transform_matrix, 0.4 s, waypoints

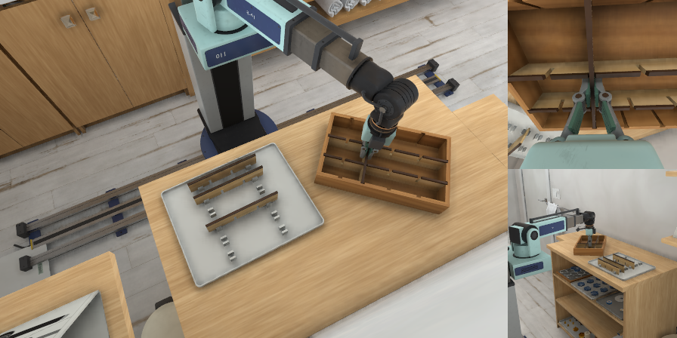R 630 178 49, 0 0 -100, 66 75 0, 5. Base. Camera 932 -279 831, -44 16 -88, 41 91 -4
matrix: -0.747 0.665 0.005 0.630 0.665 0.747 -0.005 0.178 -0.006 0.000 -1.000 0.049; gripper: 0.005
base: 0.000 0.000 0.000

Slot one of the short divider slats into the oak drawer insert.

gripper: 0.029
